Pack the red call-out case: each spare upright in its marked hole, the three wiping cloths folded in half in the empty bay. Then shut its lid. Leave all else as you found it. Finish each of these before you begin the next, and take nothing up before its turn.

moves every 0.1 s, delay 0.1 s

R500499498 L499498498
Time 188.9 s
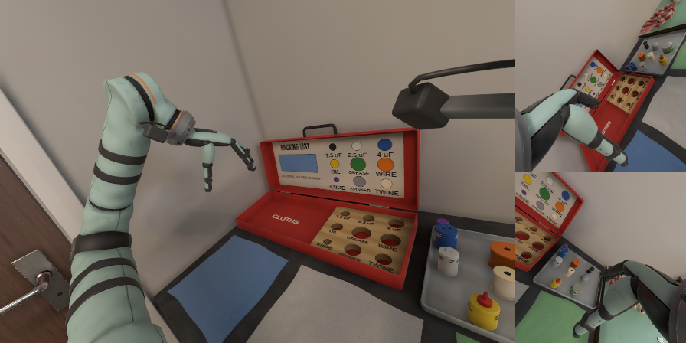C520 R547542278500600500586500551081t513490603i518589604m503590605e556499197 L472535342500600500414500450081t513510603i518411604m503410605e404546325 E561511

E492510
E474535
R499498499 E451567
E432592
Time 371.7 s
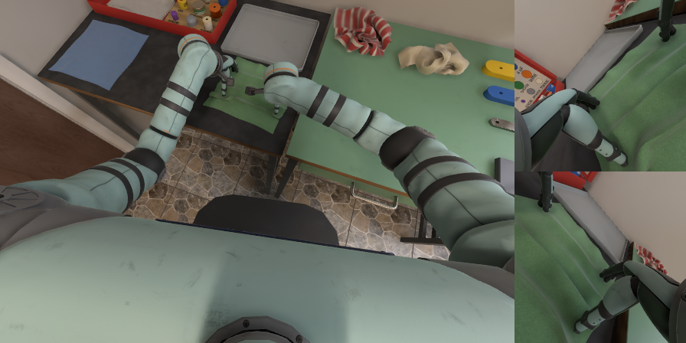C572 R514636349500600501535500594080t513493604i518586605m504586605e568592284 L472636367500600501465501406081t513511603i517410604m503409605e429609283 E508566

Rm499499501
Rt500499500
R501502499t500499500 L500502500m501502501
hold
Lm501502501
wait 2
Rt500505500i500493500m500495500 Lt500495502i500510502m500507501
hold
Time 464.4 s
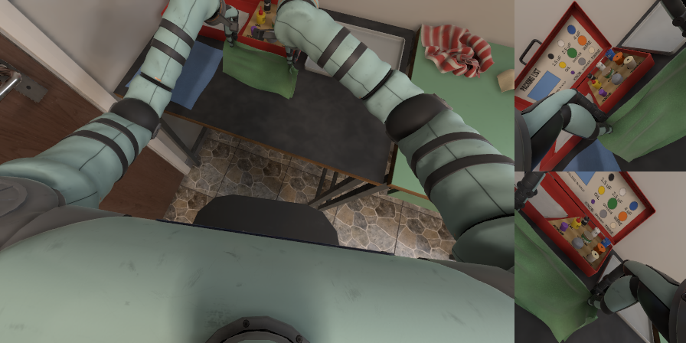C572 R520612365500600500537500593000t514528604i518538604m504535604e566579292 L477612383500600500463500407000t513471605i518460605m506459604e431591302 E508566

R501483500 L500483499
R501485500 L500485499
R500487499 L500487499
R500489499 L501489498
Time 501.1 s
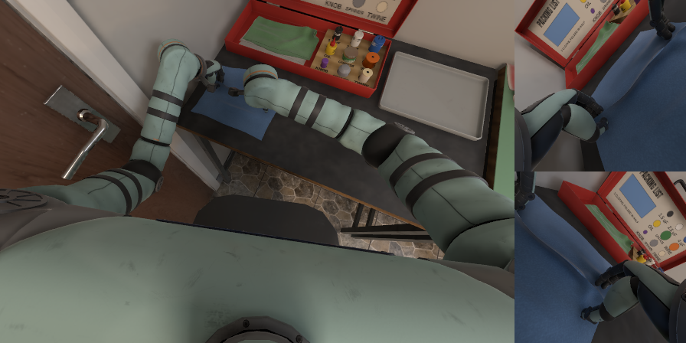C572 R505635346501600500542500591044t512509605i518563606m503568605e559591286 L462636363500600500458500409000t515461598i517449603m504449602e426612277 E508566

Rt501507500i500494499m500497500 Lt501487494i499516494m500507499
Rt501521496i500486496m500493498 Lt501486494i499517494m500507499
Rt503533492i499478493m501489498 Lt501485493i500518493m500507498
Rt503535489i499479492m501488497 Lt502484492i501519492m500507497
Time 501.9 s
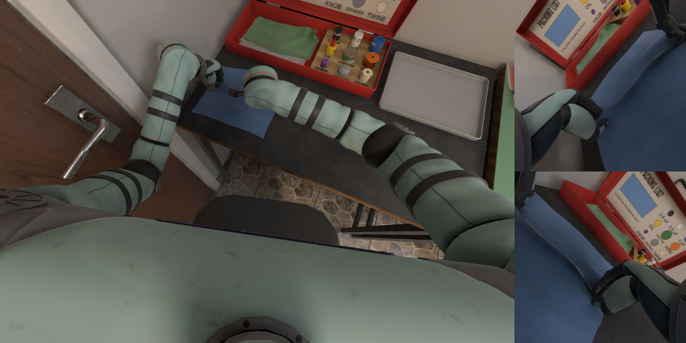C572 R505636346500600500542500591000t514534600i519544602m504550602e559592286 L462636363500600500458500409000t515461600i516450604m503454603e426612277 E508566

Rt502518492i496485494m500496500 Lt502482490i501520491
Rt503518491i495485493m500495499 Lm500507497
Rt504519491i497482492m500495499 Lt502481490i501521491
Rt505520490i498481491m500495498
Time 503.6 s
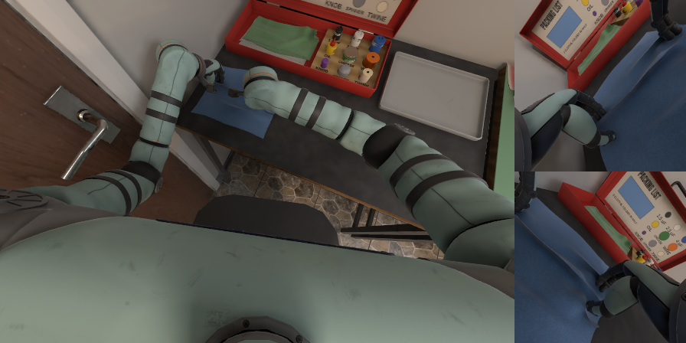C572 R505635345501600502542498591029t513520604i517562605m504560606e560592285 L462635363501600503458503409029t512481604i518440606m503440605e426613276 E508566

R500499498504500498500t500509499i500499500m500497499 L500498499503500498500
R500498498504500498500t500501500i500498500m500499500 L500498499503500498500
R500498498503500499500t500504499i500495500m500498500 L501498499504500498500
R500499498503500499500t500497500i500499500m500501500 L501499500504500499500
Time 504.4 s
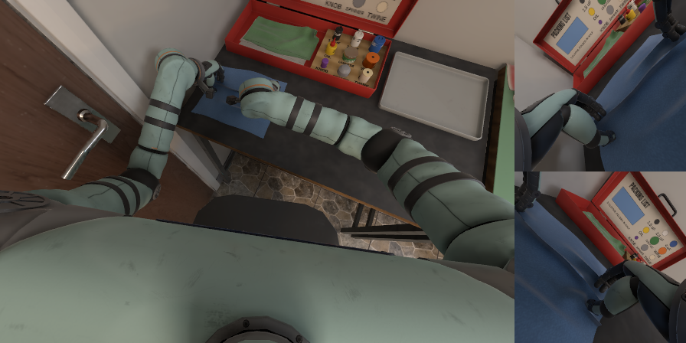C572 R505635345505599511542488590023t513523604i518559605m503559605e559593284 L462635363505599511458512410028t512481604i518441605m503440605e424614273 E508566

Rt499495501
Rt498494501
Lt501500501
R500501499t498493501
L500501499
Rt498492501
R501502499t498491501 Lt502500500
hold
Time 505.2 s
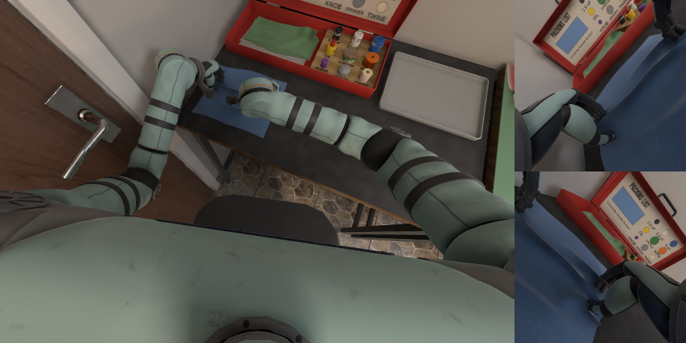C572 R505635345505599511542488590024t513523604i518559605m503559605e559593284 L462635364505599511458512410028t512481605i518441605m503440605e424614273 E508566

R500501499t498490501 L501501500
hold
Rt498490502 Lt501500500
Rt499490502
Rt499489502
hold
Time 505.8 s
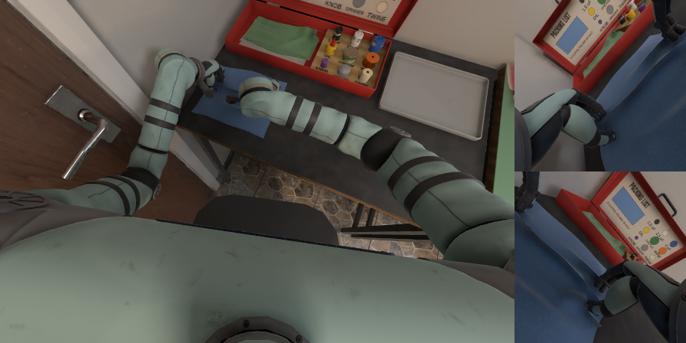C572 R505635345505599511542488590024t513522605i518559605m503559605e559593284 L462635364505599511458512410028t513481604i518441605m503440605e424614273 E508566

hold
R500499499t499485500i500503500m500503500
R500499498t499480499i500506500m500506500
R500497498t499482499
R501494498t500486499 Lt502499500
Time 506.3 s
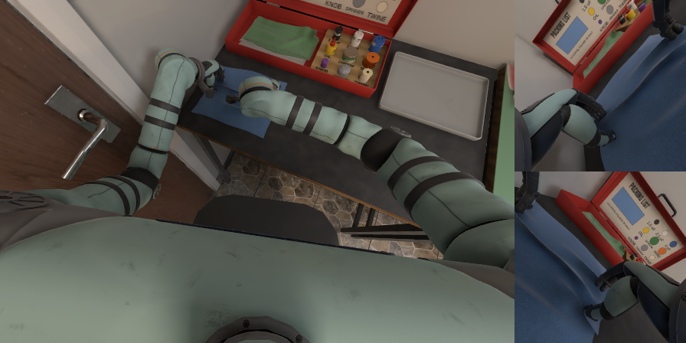C572 R505634345505599511542488590040t512510605i518563605m503563605e559593284 L462635364505599511458512410028t513481604i518441605m503440605e424614273 E508566

R501491498t500498500
R500492498t501508500
R499497497t501511500
R500501496
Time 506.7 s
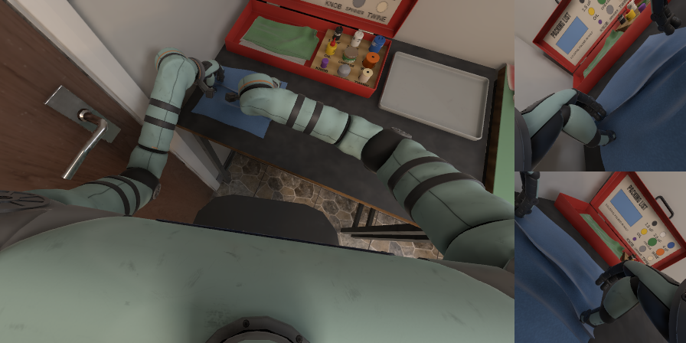C572 R505632345505599511542488590045t512507604i518565605m503565605e559593284 L462635364505599511458512410028t513481604i518441605m503440605e424614273 E508566

R500504496
R500506498t500502500
R501505499
R501502499
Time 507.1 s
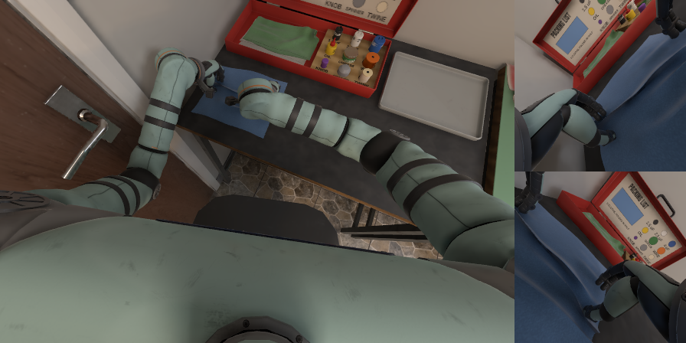C572 R504634344505599511542488590039t513513604i518565605m503565605e559594283 L462635364505599511458512410028t513481604i518441605m503440605e424614273 E508566

hold
R500500500
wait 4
R501501500
Rt501501501
hold
hold
hold
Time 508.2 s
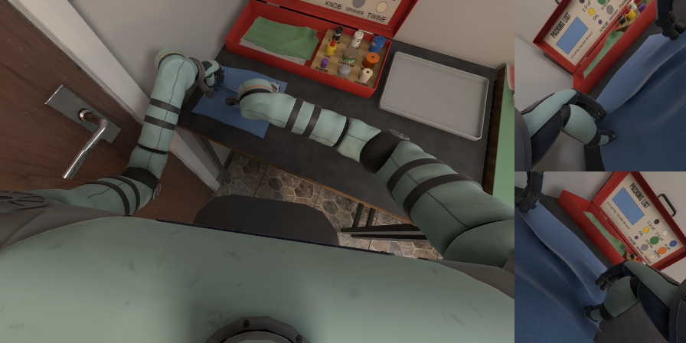C572 R504635344505599510542489590039t512513605i518565605m503565605e559594284 L462635364505599511458512410028t513481604i518441605m503440605e424614273 E508566

hold
R502502500t501506499i500496500m500495500 L501501498t500495500i500505500m500506500
R502502501 L500501497
R503501502i500496500m500495500 L500500497i500505500m500506500
R503501504t501501500i500496500m500495500 L500500497t500496500i500505500m500506500
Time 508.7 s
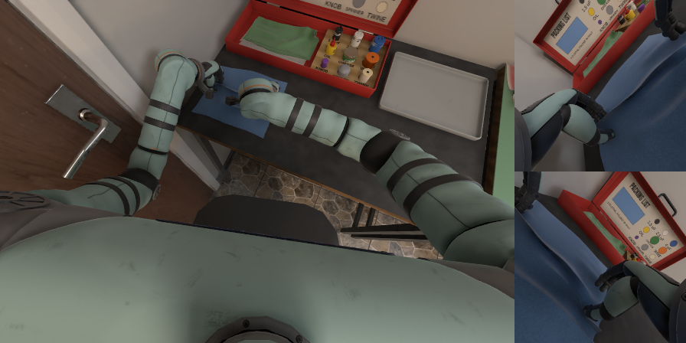C572 R504635344505599510542489590035t512514605i518561605m503561605e559594284 L462635363505599511458512410020t512478604i518445605m503445606e424614273 E508566

R503501504i500496500m500496500 L500500497t500496500i500505500m500506500
R503501503i500496500m500495500 L499500497t501496500i500506500m500506500
R503501503t501502500i500496500m500495500 L499500497t501496500i500506500m500506500
R503501503t501502500i500496500m500495500 L499501497t500496500i500506499m500506499
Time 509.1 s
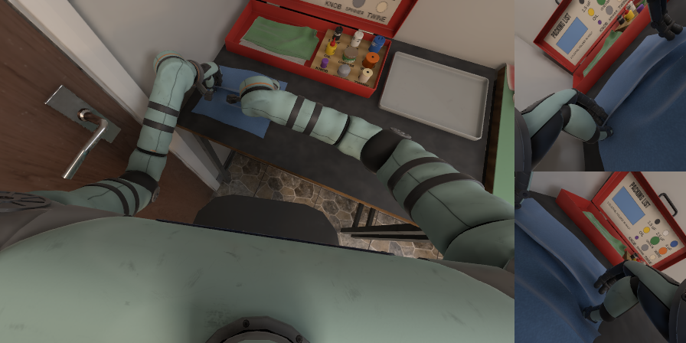C572 R505634346505599510542489590033t512510605i518557605m503555605e559594284 L462635362505599511458512410009t512473604i518451606m503452606e424615272 E508566

R503500503i500496500m500495500 L500501497t500496500i500506499m500506499
R503500503t501503500i500496500m500495500 L500500496t500496500i500506499m500506499
R503500504i500496500m500495500 L499501497t500496500m500506499
R503500503i500496500m500495500 Lt500495500m500502499
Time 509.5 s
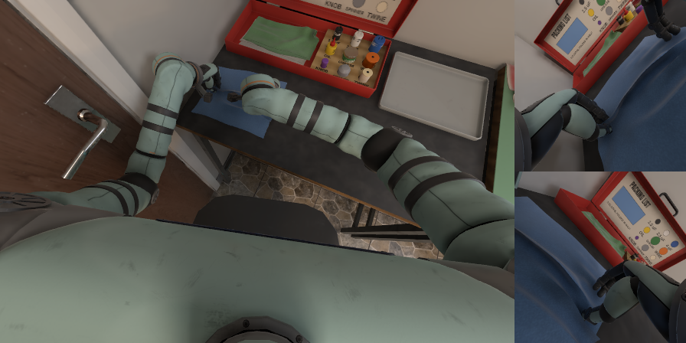C572 R505634347505599510542489590031t512507605i518552605m503549605e559593284 L461635361505599512458513410002t512470605i518455606m503456607e423615270 E508566

R503500503t500504500i500495500m500495500 L500501498t500493500i500502500
R503500503t500504500i500495500m500495500 Lt501486495i499510496m501508496
R502500503i500495500m500495500 Lt503475488i498520491m502514494
R502500502i500495500m500495500 Lt505466480i497526486m502518491
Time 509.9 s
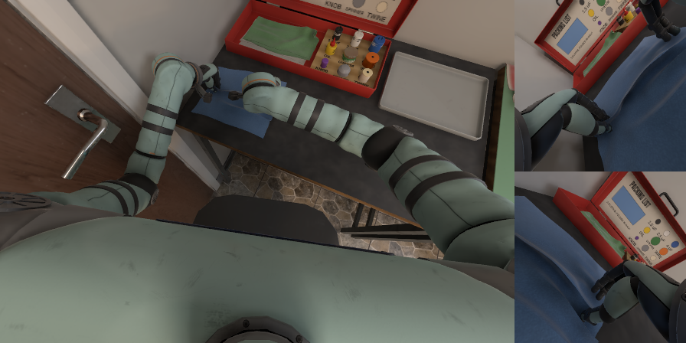C572 R506634348505599510542489590026t512506605i518546605m503543605e560592285 L461635361505599512458513410000t513468605i518455606m503456607e423615270 E508566

Ri500495499m500496500
Ri500494499
Rt501510500i500497499m500499499
Rt501521498i499492497m501496497
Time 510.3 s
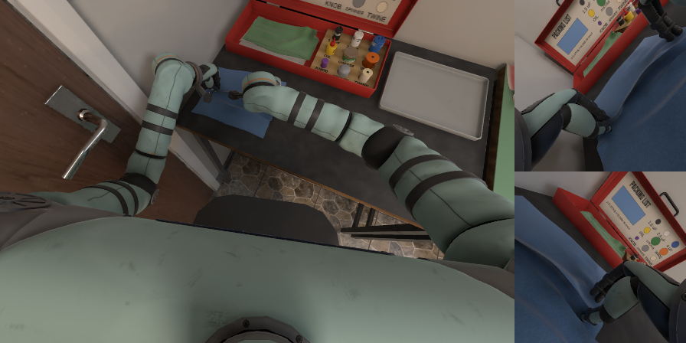C572 R506634348505599510542489590020t512506605i518540605m503538605e560592285 L461635361505599512458513410000t513468605i518456606m503458607e423615270 E508566

Rt501511500i500498500m500499500
Rt500510500m500501501
Rt500506500
Rt500508500
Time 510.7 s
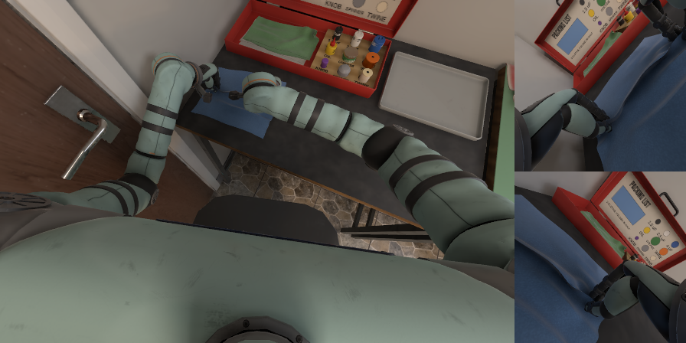C572 R506635348505599510542488590005t513519605i517536603m504537605e560592285 L461635361505599512458513410000t513468605i518456606m503458607e423615270 E508566

Rt500508500
Rt500508500
Rt500509500
Rt501516496i499494497m500496498
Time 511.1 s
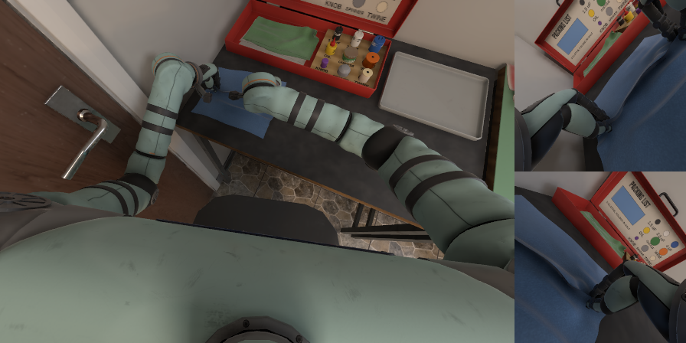C572 R506635348505599511542488590001t513524605i518538604m504538605e560592285 L461635361505599512458513410000t513468605i518456606m503458607e423615270 E508566

Rt503528488i497486492m501492495
Rt504536481i496480488m501489493
hold
Ri496482488
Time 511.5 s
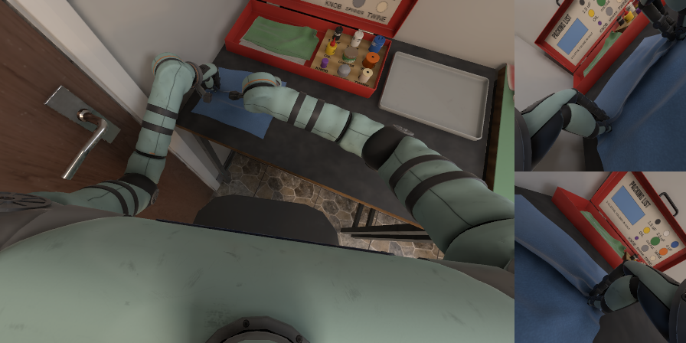C572 R506635348505599511542488590000t513528605i518536603m503535604e560592285 L461635361505599512458513410000t513468605i518456606m503458607e423615270 E508566

hold
hold
Rt504533483 L500500498
R500498499t503525488i498489493m500498497 L500499498499500500500
R500496499t501504498i500510502m499516502 L500498499
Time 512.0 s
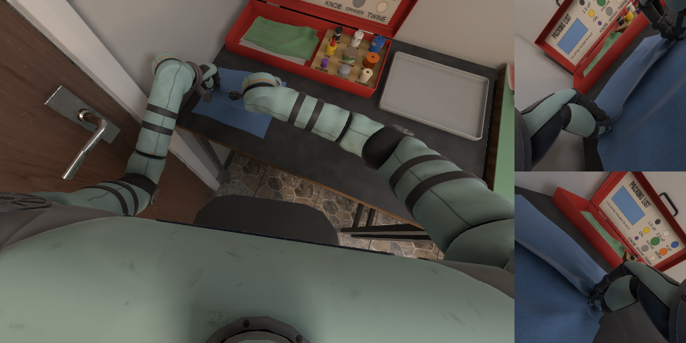C572 R506635348505599511542488590000t513529605i518537604m504536604e560592285 L461634360505599512458513410000t513468605i518456606m503458607e423615270 E508566

R500495499499500501500t500484500i501526502m500529502 L500496499499500501500
R500495498t500479500i500528501m500526501 L500493499498500501500
R500495498499500500500t500480501i499523500m501518500 L501492499
R500495498499500500500t500491500i499510499m501510499 L501492500499500501500
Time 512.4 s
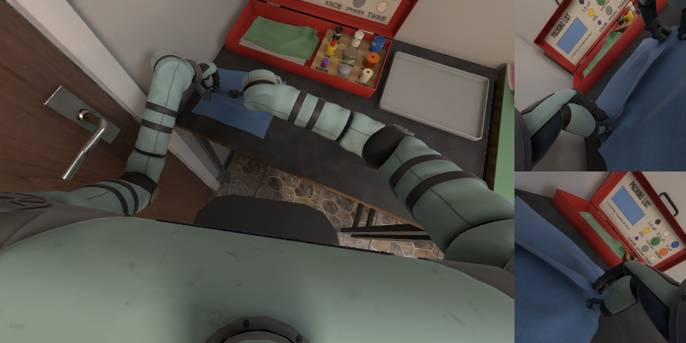C572 R506633348504599510542489590028t513519604i518559606m503560606e560592285 L461633360504599510458511410000t513468605i518456606m503459607e423615271 E508566

R500495497499500501500m500505500 L501491500499500501500
R500495497498500501500m500502500 L501491500499500500500
R500495497 L500492499498500501500
R499495496499500501500 L500492499
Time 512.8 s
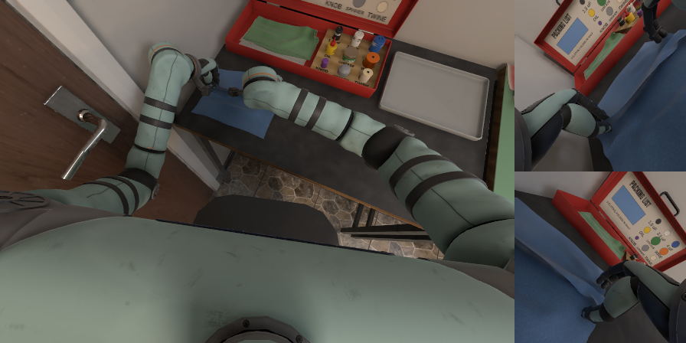C572 R506632347504600507542492590046t513510604i517568605m503569605e560592285 L461630360504600508458509410000t513468605i518456606m503459607e424614273 E508566

R499496496499500501500 L501492500499500501500
R499497496499500500500 L501492500
R499497496499500500500 L501493499499500500500
R500497497 L501495499
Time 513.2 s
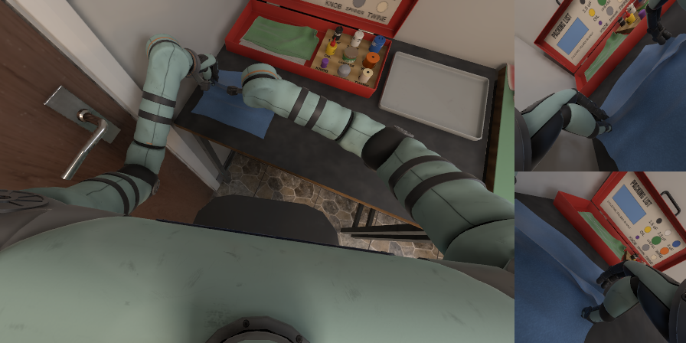C572 R505631346503600506542494590046t513510604i517569605m503569605e559593284 L461627361502600506458507410000t513468605i518456606m503459607e424613275 E508566

R500497498 L501496499499500500500
hold
hold
hold
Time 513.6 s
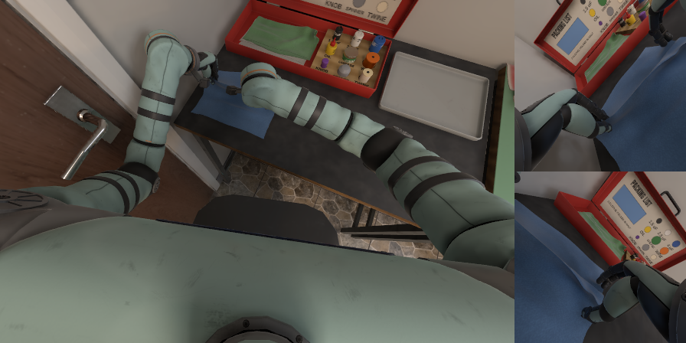C572 R505630345503600505542494590046t513510604i517569605m503569605e559593284 L461626361502600505458505409000t513468605i518456606m503459607e424612276 E508566

R501499500t500498500i500502500m500502500
R501501501
R501502502
R501503503
R501505502501500500500
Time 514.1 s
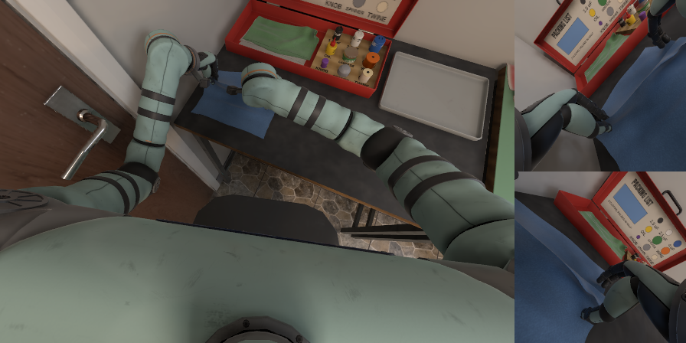C572 R505631346503600505542494590050t513508604i517570605m503571605e559593284 L461626361502600505458505409000t513468605i518456606m503459607e424612276 E508566

R501505500
R501504499
R500503499
hold
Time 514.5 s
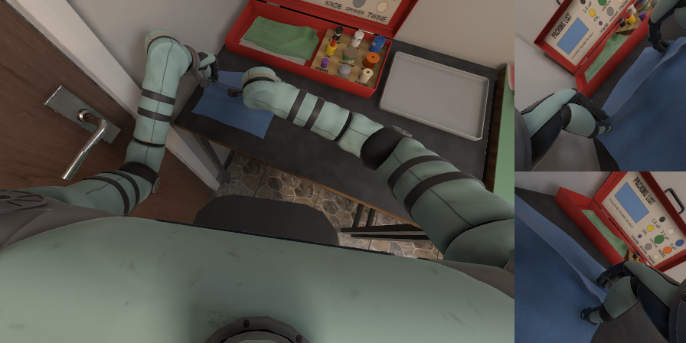C572 R505634347503600506542494590050t513508604i517570605m503571605e559593284 L461626361502600505458505409000t513468605i518456606m503459607e424612276 E508566

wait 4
R501498498
hold
hold
R501499499
R501500499
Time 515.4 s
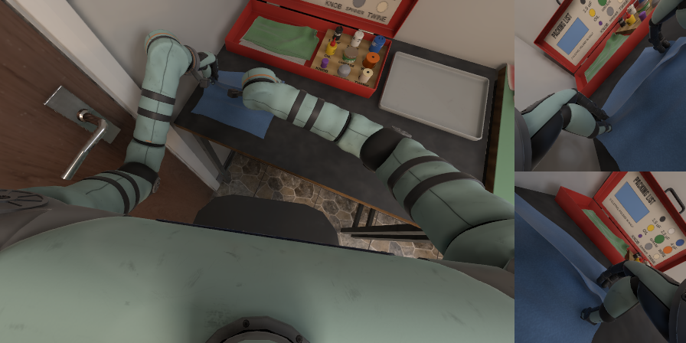C572 R505634347503600506542493590050t513508604i517570605m503571605e559593284 L461626361502600505458505409000t513468605i518456606m503459607e424612276 E508566

R501501499
R501501499
R501501499
R501502499
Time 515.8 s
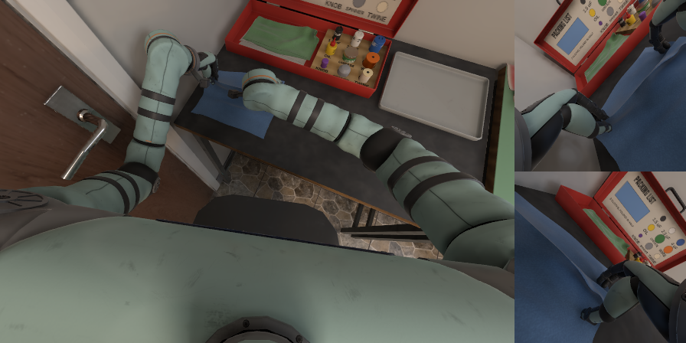C572 R505635347503600506542493590050t513508604i517570605m503571605e559593284 L461626361502600505458505409000t513468605i518456606m503459607e424612276 E508566

hold
hold
R500502499t500506500i500494500m500495500
R500502498t500512500i500488500m500489500
